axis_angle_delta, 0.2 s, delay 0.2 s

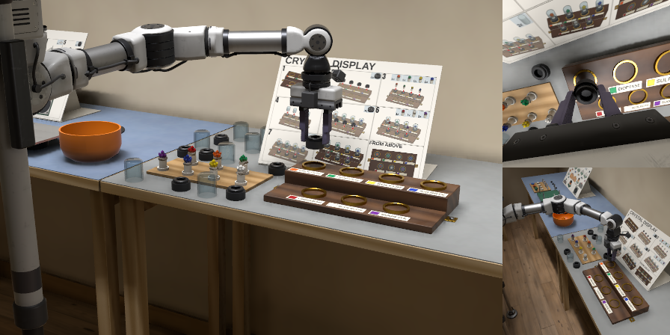R 829 -296 918, 1 -1 -100, 12 -99 1, 43. Base. Camera -591 -1165 1355, 77 57 -29, 60 -80 0

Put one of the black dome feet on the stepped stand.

position: 0.1 0.2 -2.4; gripper: 3.9
